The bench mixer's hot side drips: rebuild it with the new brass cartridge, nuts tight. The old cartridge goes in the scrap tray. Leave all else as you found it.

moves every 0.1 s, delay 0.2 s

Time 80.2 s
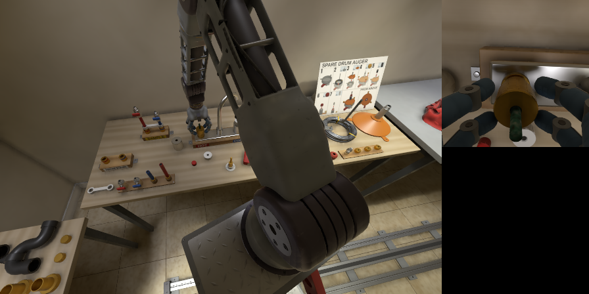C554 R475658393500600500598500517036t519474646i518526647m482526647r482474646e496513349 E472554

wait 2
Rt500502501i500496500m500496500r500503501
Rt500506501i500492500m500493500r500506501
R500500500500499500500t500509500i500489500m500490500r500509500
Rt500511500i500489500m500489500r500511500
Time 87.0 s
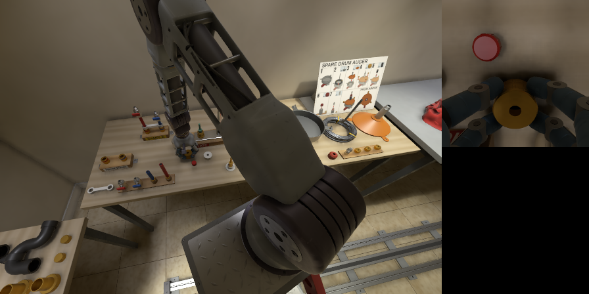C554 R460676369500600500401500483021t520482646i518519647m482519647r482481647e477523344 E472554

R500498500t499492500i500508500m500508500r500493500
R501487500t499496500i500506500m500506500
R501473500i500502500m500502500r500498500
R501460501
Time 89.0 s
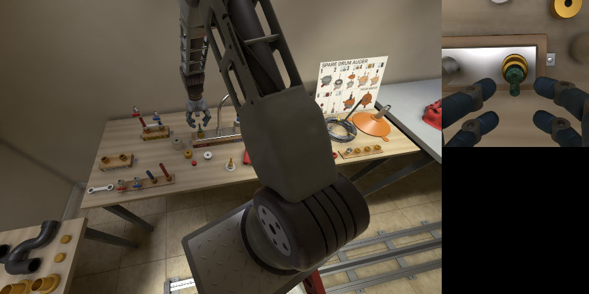C554 R474653398500600499401500483034t519475646i518525647m482525646r482475647e498510347 E472554

hold
hold
hold
Rt500501500i500498500m500499500r500502500
R500500500499501500500t500505500i500495500m500495500r500505500
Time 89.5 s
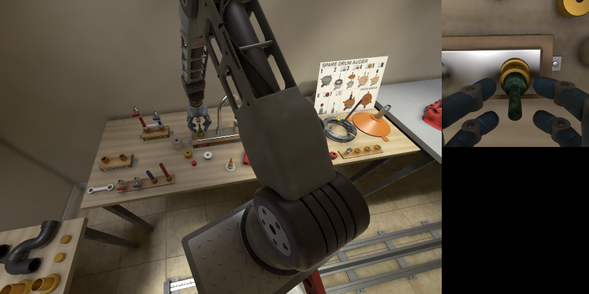C554 R474658398500600500402500482034t519475646i518525647m482525646r482475647e496516351 E472554

Rt500508500i500492500m500492500r500508500
Rt500510500i500489500m500489500r500511500
Rt500506500i500495500m500495500r500505500
R500500500500501500500t500504499i500493498m500494498r500506498
Rt500507497i500488495m500490496r500510496
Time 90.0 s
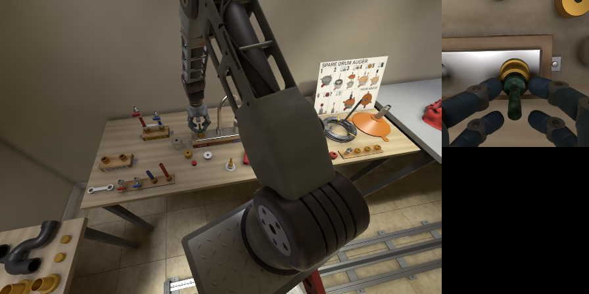C554 R474658398500600500401500483020t519482646i518518647m482519646r482482647e496516351 E472554

R500498500t500511496i500483493m500486494r500515494
R500489500t500510495r500512495
R501478499t500512496i500483494m500492497r500509497
R502471496
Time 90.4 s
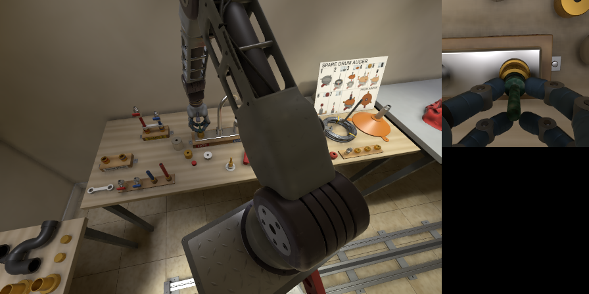C554 R474658398500600499401500484015t519484646i518516646m482508643r482492643e496516351 E472554

R504471491t500512496
R508480481
R512490470
R517498464
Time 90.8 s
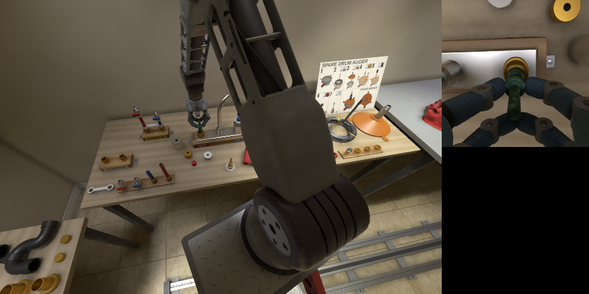C554 R475648396500600500401500484015t519485647i518515647m482507643r482495643e498508346 E472554

R521501462
R528502467
R533502473
R539501482
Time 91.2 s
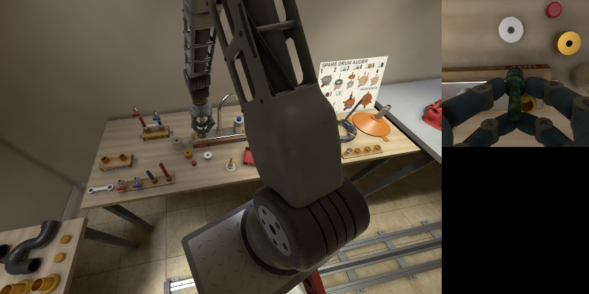C554 R482645382500600500401499484015t519485646i518516647m482507643r482495643e501500340 E472554

R544501487500499499500
R549501491
R552501491
R554501491
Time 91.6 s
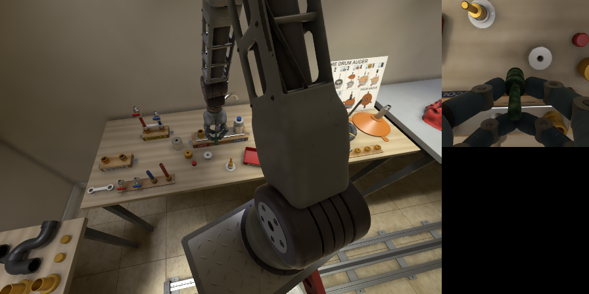C554 R501646373500600500401500483015t519485646i518516647m482507643r482495643e513495339 E472554

R555500492
R554500492
R552501492
R545504493
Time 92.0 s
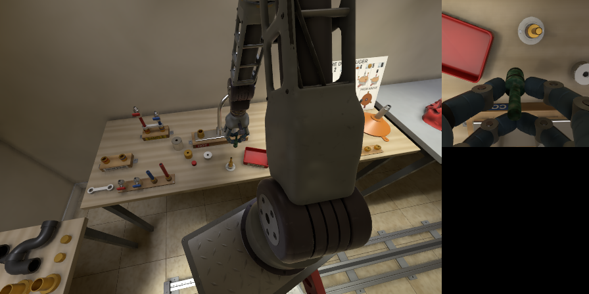C554 R523646369500600500401500483015t519485646i518516647m482507643r482495643e528493340 E472554

R537508495500499500500
R528516495
R521524497
R511529499
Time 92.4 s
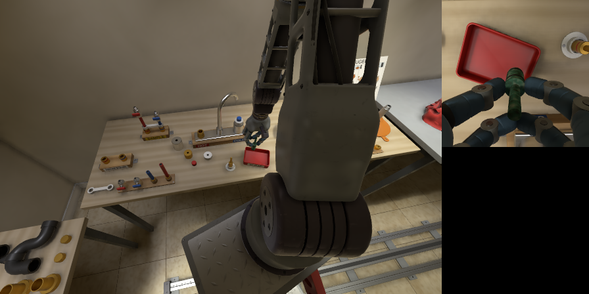C554 R540648366500600500402500483015t519485646i518516647m482507643r482495643e538494341 E472554

R504528500
R501517500
R501506500
hold
